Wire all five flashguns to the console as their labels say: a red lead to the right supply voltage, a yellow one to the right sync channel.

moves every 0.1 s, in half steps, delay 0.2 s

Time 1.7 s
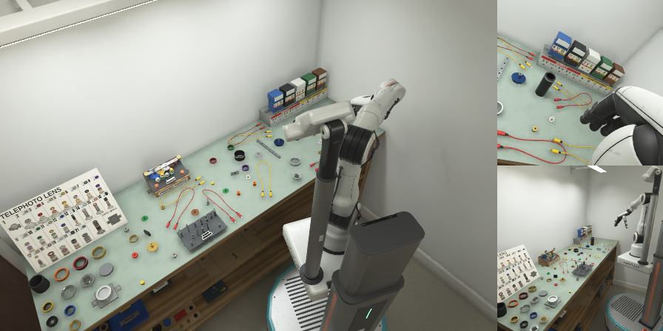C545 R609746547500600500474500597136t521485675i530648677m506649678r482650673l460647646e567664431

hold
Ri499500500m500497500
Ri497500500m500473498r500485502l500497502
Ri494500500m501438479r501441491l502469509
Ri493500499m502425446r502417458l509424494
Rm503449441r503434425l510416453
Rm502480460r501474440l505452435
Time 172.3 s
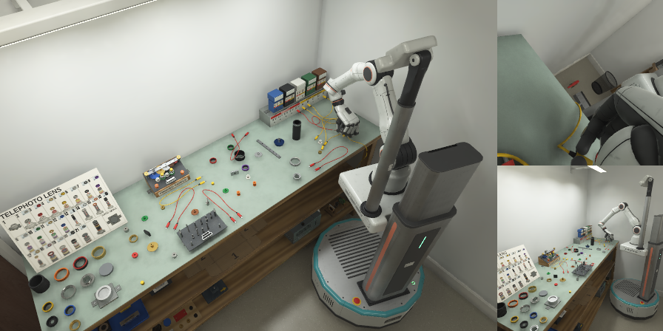C545 R619820610486598484572499431000t525553655i526578656m509564589r486561579l469559572e625689565

R502500499t501507496i502492495
Rt500504498i501495497
R502498499t500503499i500496498
hold
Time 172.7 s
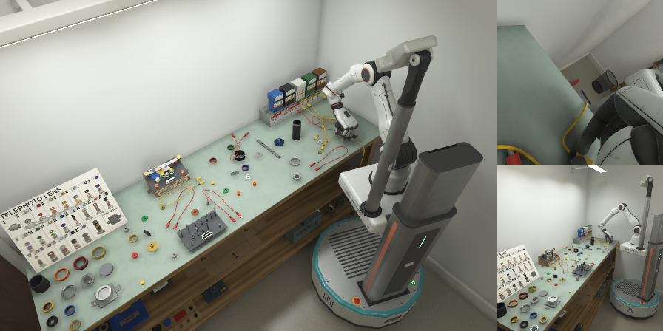C545 R619822610486598485572500431000t525553654i527578656m509564589r486561579l469559572e625689566

Rt500504498
hold
R500498500
hold
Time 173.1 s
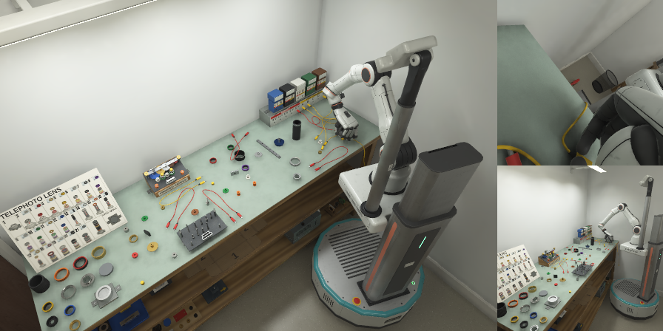C545 R619822610486598485572500431000t525553655i526579656m509564589r486561579l469559572e625689566

hold
hold
hold
Rt500503499i500497499
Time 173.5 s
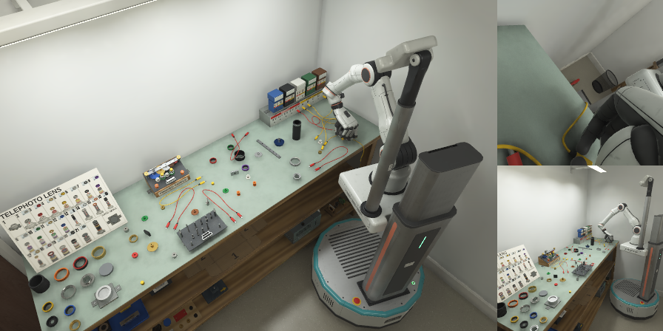C545 R619822610486598485572500431000t525553655i526579656m509564589r486561579l469559572e625689566

Rt500501500i500499500
Rt500499500i500501500
Rt500498500i500502500
Rt500498500i500502500
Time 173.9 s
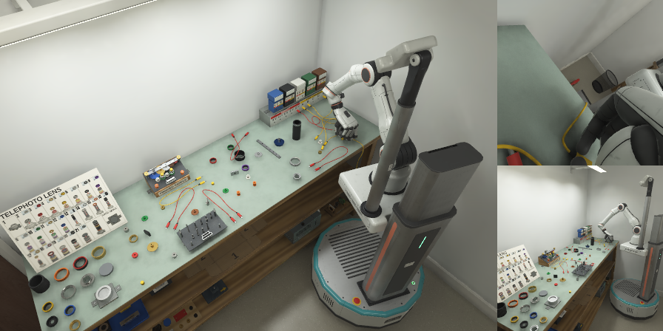C545 R619822610486598485572500431000t525552655i526579657m509564589r486561579l469559572e625689566

Rt500497500i500503500
Rt500496500i499505500m500499504r500499502l500499502
Ri499505500m500498509r500497509l501497507
Rm500498510r500498506l501498505
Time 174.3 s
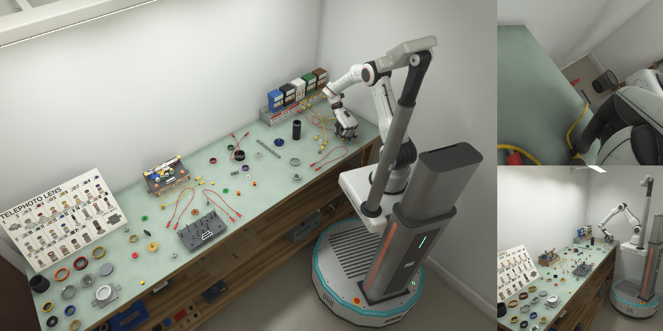C545 R619822610486598485572500431003t525548655i526583656m509563590r486561579l469559572e625689566

Rm500500509r500496506l502497505
R502496499m499500507r500497505l501499506
R502488499m500500503
R499478496m500500503r500500503l500501504
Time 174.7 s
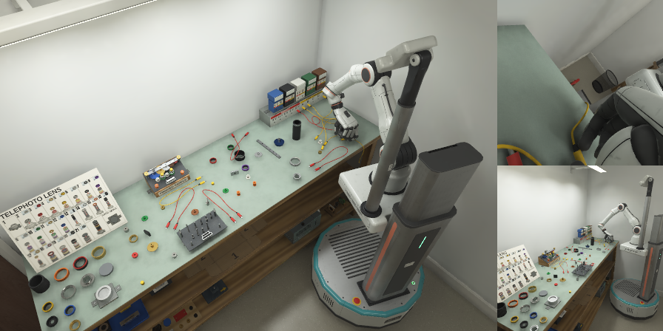C545 R619822610486598485572500431006t524547655i525587657m509561601r486556588l470555579e625689566

R489470483m500501502r500501502
R482472476r500501502
R487484484r500501502
hold
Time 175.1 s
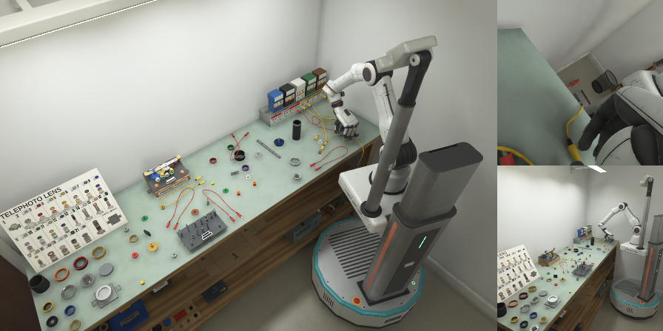C545 R617817608485598485572500431006t524547655i525587657m509561605r486556592l469556584e625686562

Rr500501501
hold
hold
hold
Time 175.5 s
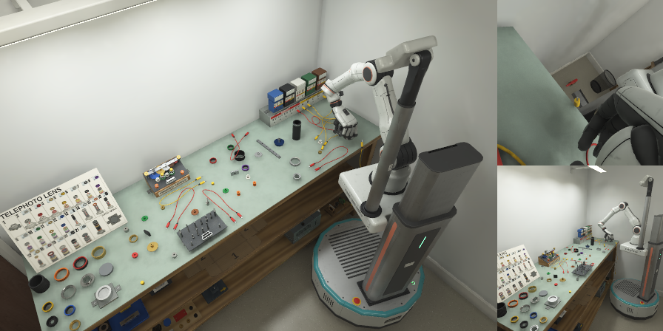C545 R616816607486598485572500431006t524547655i525587657m509562605r486557594l470556584e625686562

hold
hold
hold
hold
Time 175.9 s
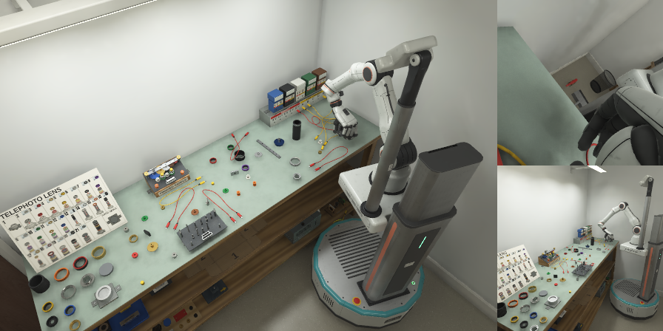C545 R616816607486598485572500431006t524547655i525587657m509562605r486557594l470556584e625686562

hold
hold
hold
R502476499
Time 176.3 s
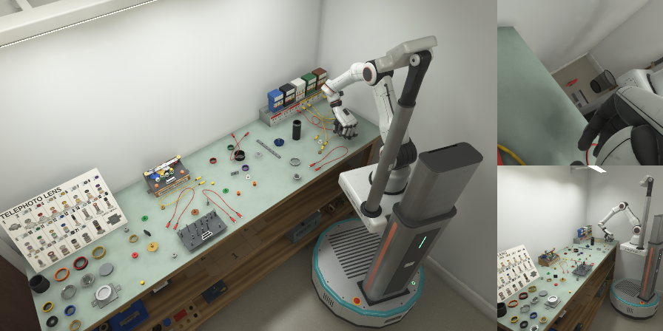C545 R616816607486598485572500431006t524547655i525587657m509562605r486557594l470556584e625686562

R502454499
R501438497
R501436497
R500444500
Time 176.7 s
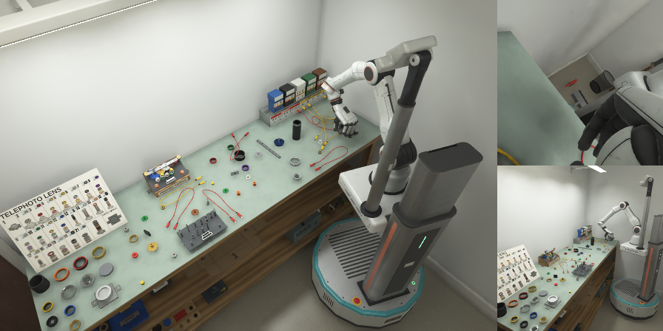C545 R616810607485598485572500431006t524547655i525587657m509562605r486557594l470556584e626682558

R500458500
R502476499
hold
hold
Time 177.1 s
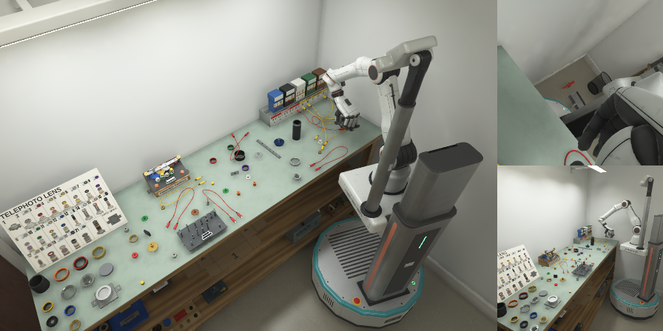C545 R616799607485598485572500431006t524547655i525587657m509562605r486557594l470556584e628679554

hold
hold
R501498497
hold
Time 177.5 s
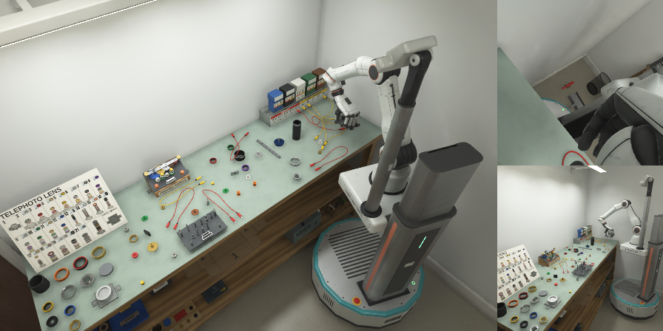C545 R616798607486598485572500431006t524547655i525587657m509562605r486557594l470556584e628680554

hold
R501500497
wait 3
B498501500
B491505500
B481512500
B471518500
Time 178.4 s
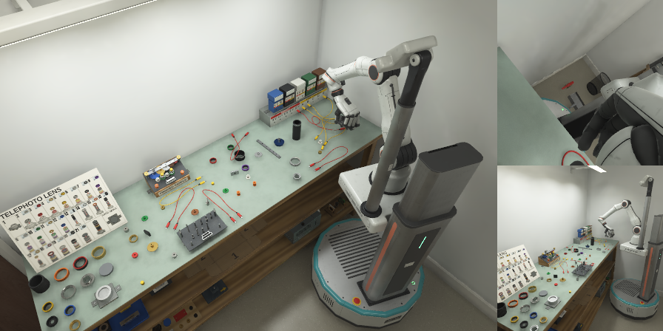C545 R616799606486598485572500431006t525547655i525587657m509562605r486557594l470556584e627680552

B463523500
B456527500
B450530500
B447532499
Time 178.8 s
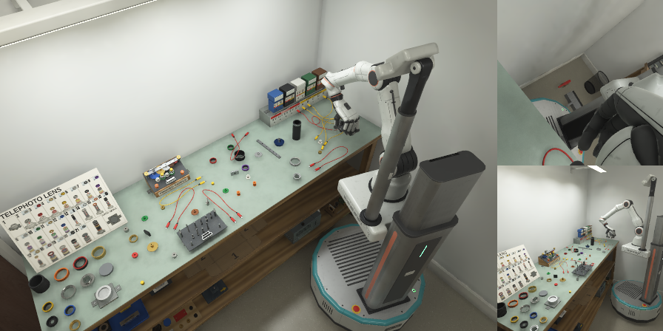C545 R611799591485598484572500431006t525547655i525587657m509562605r486557594l470556584e622679535

B445533499
B445533500
B447532500
B451530500
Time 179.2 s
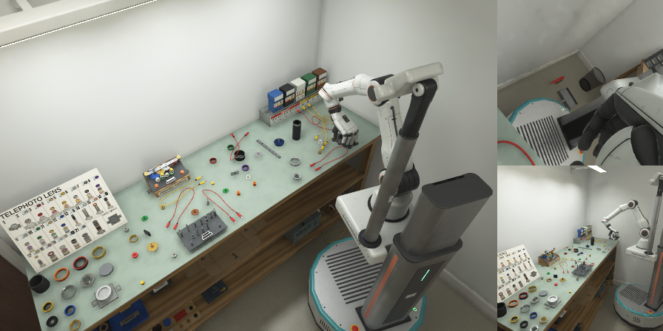C545 R602799560486598485572500430006t525547655i525587657m509562605r486557594l470556584e614680508

B456527500
B463523500
B470518500
B479513500
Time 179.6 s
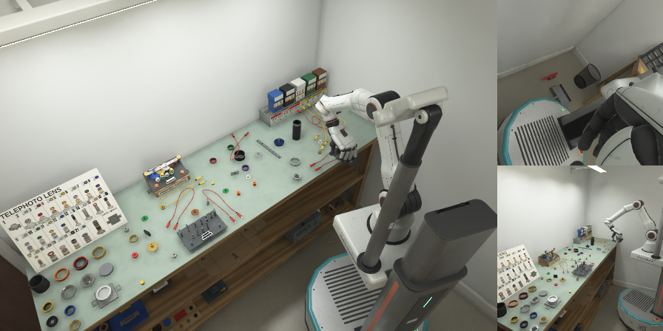C545 R596799540486598485572500430006t525547655i525587657m509562605r486557594l470556584e607679485

B489507500
hold
hold
hold
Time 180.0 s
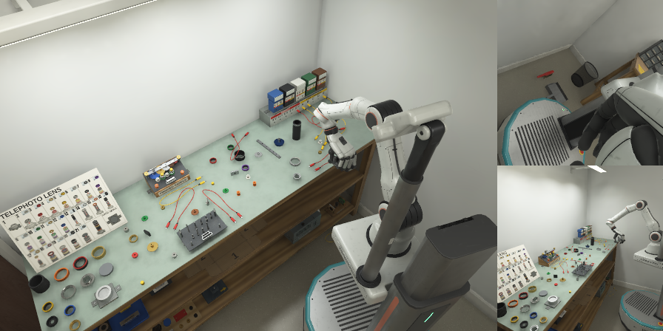C545 R594799531486598485572500430006t525547655i525587657m509562605r486557594l470556584e605679479

hold
hold
R519500492501494497500
R538504485503488493500
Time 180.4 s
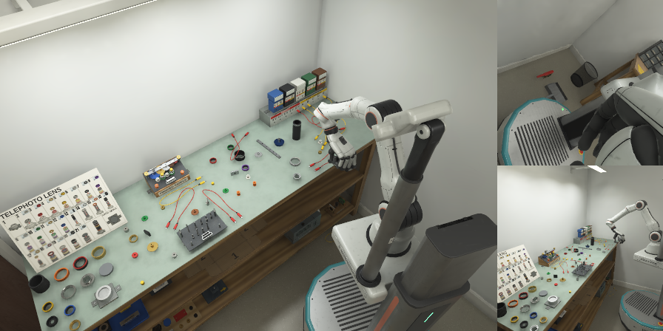C545 R594799532486598485572500430006t525547655i525587657m509562605r486557594l470556584e605680479

R551506479506478487500
R558508476506468484500
R568512472506456480500
R575514472505446475500
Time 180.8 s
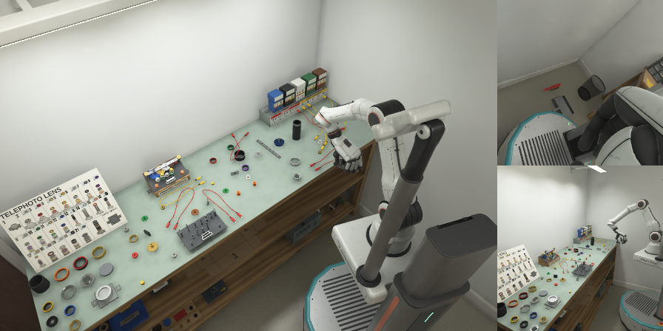C545 R604800528496599486582496443006t525547655i525587657m509562605r486557594l470556584e606676474

R574522478503440476500
R571528487499440477500
R570536497496440479500
R570544504492440481500
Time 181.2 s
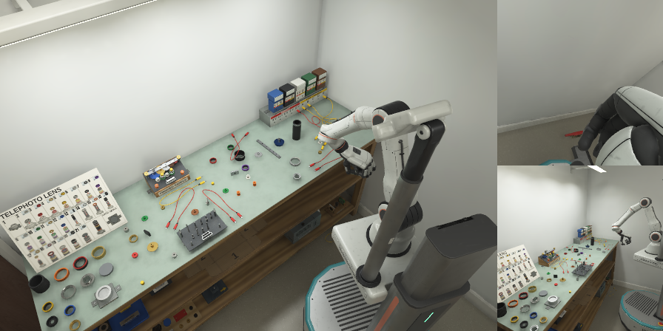C545 R623806524519598491597480488006t525547655i525587657m509562605r486557594l470556584e607673467

R570552512488440486500
R570558519487440492500
R570566526486444497500
R569570532485450503500
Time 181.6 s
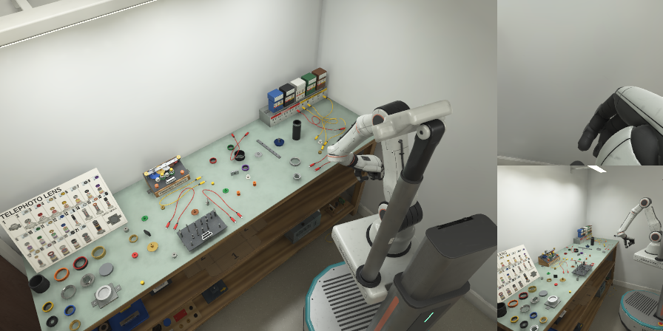C545 R637817526529595492592474529006t525547655i525587657m509562605r486557594l470556584e608674469

R567574537485458510500
R565574541487464513500
R565574544487468513500
R562574543490474514500
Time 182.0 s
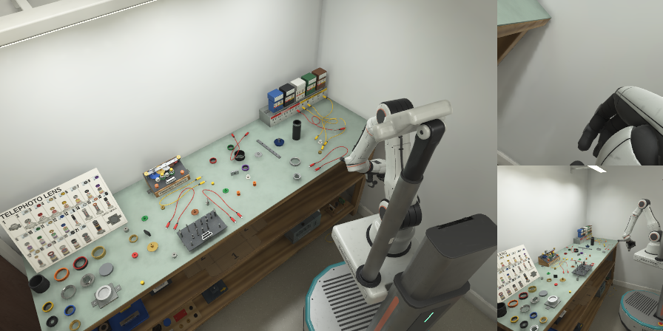C545 R653835535524596488577488562006t525547655i525587657m509562605r486557594l470556584e617679480

R555564536493480512500
R545552528497486509500
R533538524499492506500
R524528518499494503500
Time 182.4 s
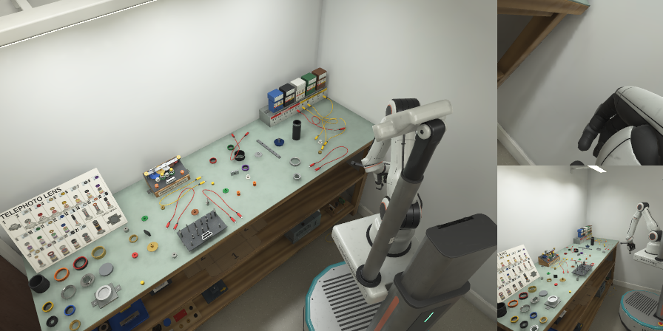C545 R663848542518597484569499572006t525547655i525587657m509562605r486557594l470556584e629687491

R514514510
R507502503503500501500
hold
hold
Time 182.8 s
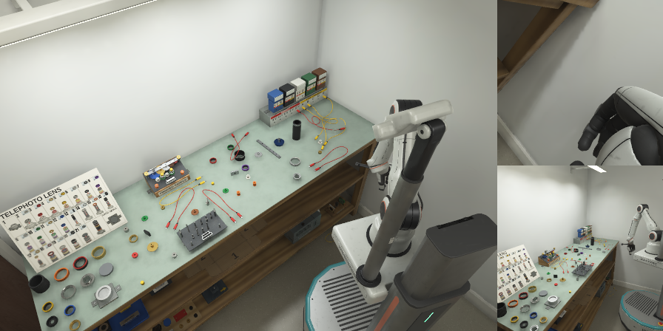C545 R666852544516597484567501574006t525547655i525587657m509562605r486557594l470556584e632690494

hold
hold
R498500501
hold
hold
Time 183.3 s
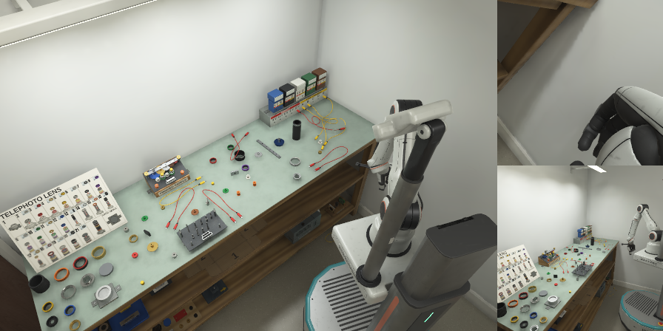C545 R666852544516597484567500574006t525547655i525587657m509562605r486557594l470556584e632690494

hold
hold
R500504500
R500512500e500514500
R499518498e501520497
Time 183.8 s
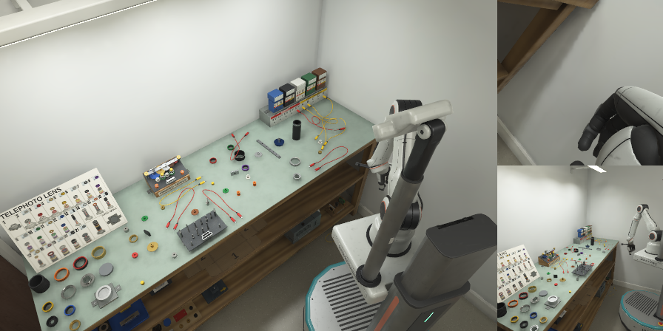C545 R666852545516597484567500574006t525547655i525587657m509562605r486557594l470556584e632690495

R501522497e499526496
R502528499e499530498
R501536497e500538500
R499542498e499542503
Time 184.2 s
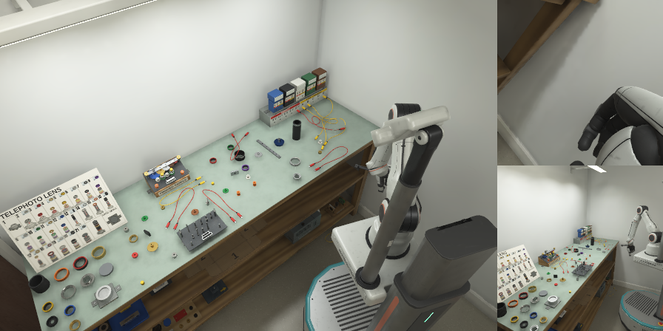C545 R666858545516597484567500574006t525547655i525587657m509562605r486557594l470556584e632696494

R499548498e500548507
R500548500e502546506
R500542500e499544503
R500540500e500542500
